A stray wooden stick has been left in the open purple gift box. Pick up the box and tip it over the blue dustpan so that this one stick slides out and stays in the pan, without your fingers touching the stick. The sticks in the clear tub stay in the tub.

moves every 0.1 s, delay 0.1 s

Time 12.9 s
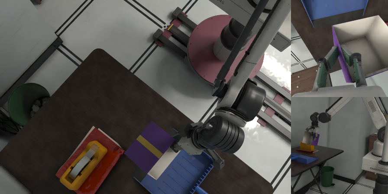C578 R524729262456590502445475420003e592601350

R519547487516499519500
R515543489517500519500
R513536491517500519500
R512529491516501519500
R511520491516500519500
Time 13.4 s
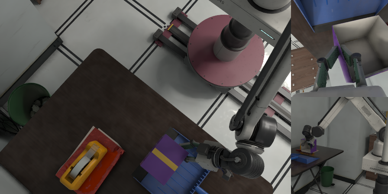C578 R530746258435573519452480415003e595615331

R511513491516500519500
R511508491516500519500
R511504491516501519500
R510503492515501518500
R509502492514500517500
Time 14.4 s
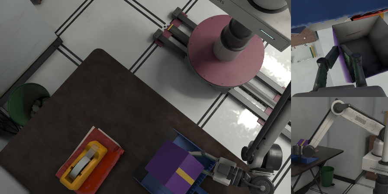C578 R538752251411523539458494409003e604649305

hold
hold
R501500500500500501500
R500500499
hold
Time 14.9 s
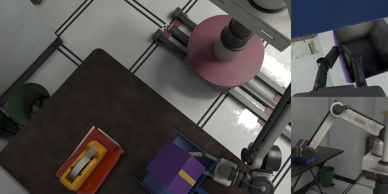C578 R539752251410520540459494409003e604651305

hold
hold
R498499502497500496500
R497498503494500493500
R494497505491500489500
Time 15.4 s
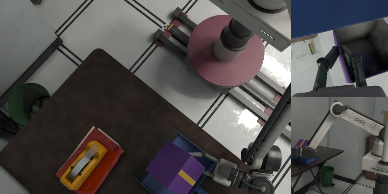C578 R538752251411522539458494409003e604651305

R493496506490501487500
R491496507488501484500
R491496508487501483500
R491496508485501482500
R491495509485501481500
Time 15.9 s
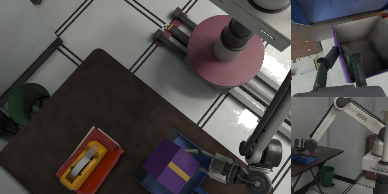C578 R535750254418546535456489411003e601638312

R490492509484501481500
R490487509484501481500
R489480509484501481500
R489473509484501481500
R488465510484501481500
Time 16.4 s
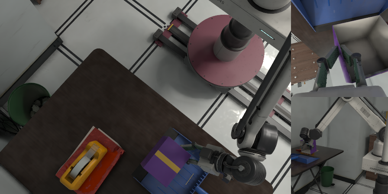C578 R530744258438575521449482416003e595616330

R486459511484501481500
R482455513484501481500
R478452515483501482500
R474451518483502482500
R471452520483502482500
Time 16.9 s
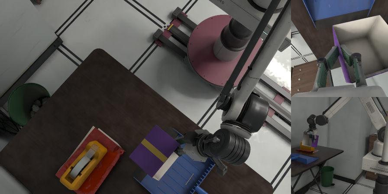C578 R523726263462592502442478422003e591600353

R466456521483503482500
R463460523483503483500
R460467524483504483500
R457473525483505483500
R454482526483506483500
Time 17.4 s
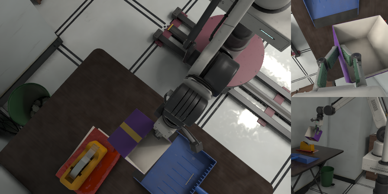C578 R509711272484597482433476429003e589593368

R450489527483506484500
R448495529483506484500
R446499529483507484500
R443502530482507485500
R442504530482508485500
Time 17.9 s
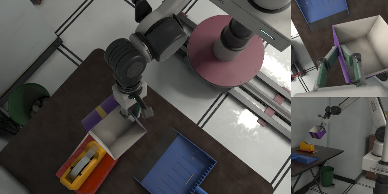C578 R486707284506590457421478443003e574596376

R440509531482508486500
R440515530483509487500
R443525529484508488500
R446533528485508490500
R451541526486507491500
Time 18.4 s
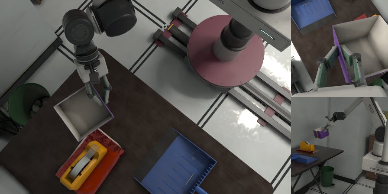C578 R461715297516574435411482458003e552608379

R455547524487507492500
R460551522488506493500
R463553520490506494500
R470553517492505495500
R476551513494504497500
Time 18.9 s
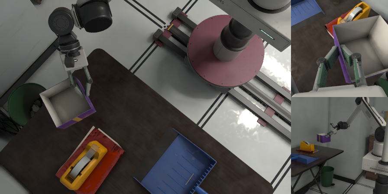C578 R446733305517561423406485468003e535624382

R484548509
R490543505498502499500
R495537503
R498531502
R500523501
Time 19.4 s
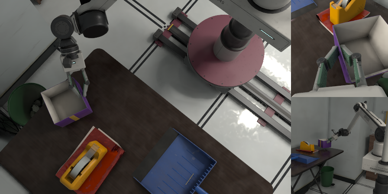C578 R440752308515557419405487472003e523640383

R500517500
R500510500
hold
hold
hold
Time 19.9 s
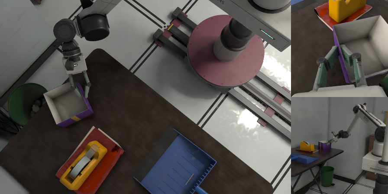C578 R440757308515557419405486472003e521645382

R500500500500500500536
hold
R500500500
hold
hold
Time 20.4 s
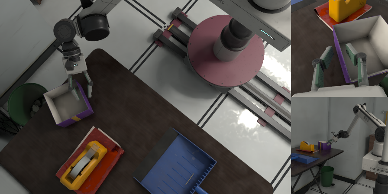C578 R440758308515557419405486472040e521645382

hold
R500499500
R498492503
R496483507
R494473512
R493467515500500500540
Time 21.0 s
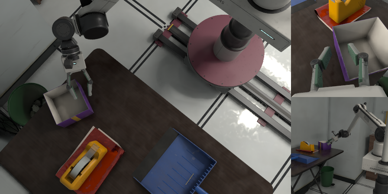C578 R439754310515557419405486472042e521643383

R492462519500500500540
R491459521499500500540
R491460522499500500540
R492463520499500500540
R493470518500500500540
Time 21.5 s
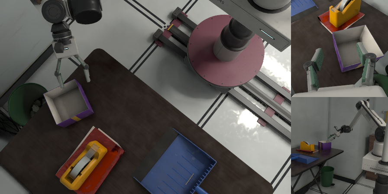C578 R435737318515557419405486472094e526633389

R495476515500500500532
R496485510
hold
hold
hold
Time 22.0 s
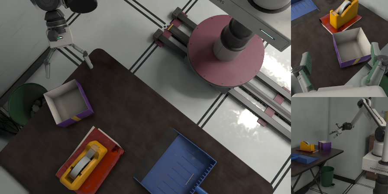C578 R434731323515557419405486472126e528630391

hold
hold
hold
hold
hold
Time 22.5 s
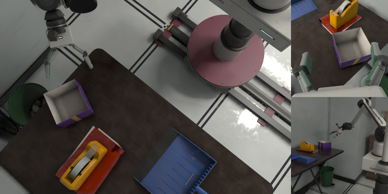C578 R434731323515557419405486472126e528630391

hold
hold
hold
hold
hold
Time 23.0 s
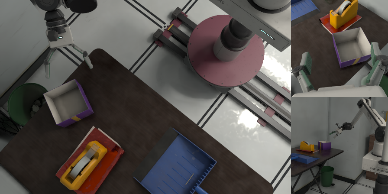C578 R434731323515557419405486472126e528630391

done
